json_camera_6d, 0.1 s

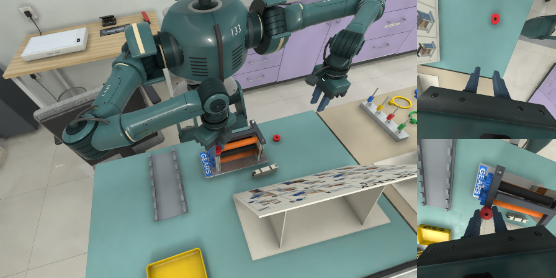R 25 30 618, 7 60 80, 71 -59 38, 26. L 368 -118 694, 7 60 80, -25 -76 60, 29. Base. Camera 661, -7 -60 -80
{"right": {"position": [0.025, 0.030, 0.618], "rotation": [-0.701, -0.541, 0.465, 0.710, -0.591, 0.383], "gripper": 0.026}, "left": {"position": [0.368, -0.118, 0.694], "rotation": [-0.965, 0.245, -0.099, -0.254, -0.762, 0.596], "gripper": 0.029}, "base": [0.000, 0.000, 0.000]}

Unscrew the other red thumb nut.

{"right": {"position": [0.025, 0.030, 0.618], "rotation": [-0.952, -0.200, 0.231, 0.298, -0.775, 0.558], "gripper": 0.041}, "left": {"position": [0.368, -0.118, 0.695], "rotation": [-0.964, 0.246, -0.101, -0.257, -0.760, 0.596], "gripper": 0.029}, "base": [0.000, 0.000, 0.000]}
